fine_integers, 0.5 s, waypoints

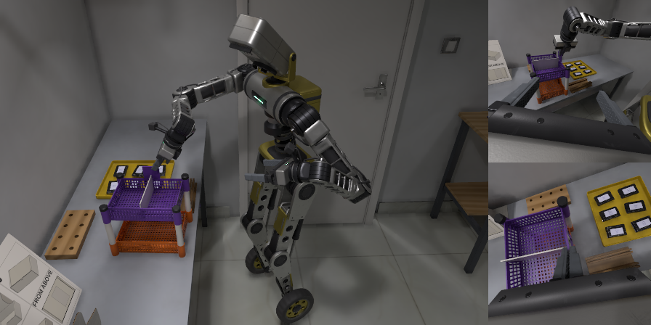R 542 23 260, 50 -26 -82, -47 -88 0, 3. L 274 309 344, 56 -79 -27, -83 -54 -14, 110. Base. Camera 760 1219 1070, -36 -75 -56, -90 44 -1
54168,2335,26049,27896,-6947,8663,271,27425,30947,34437,18567,-11457,15258,11000,0,0,0

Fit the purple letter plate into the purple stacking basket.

54177,2405,24947,27805,-6823,8790,38,27415,30958,34415,18569,-11445,15260,11000,10,12,1
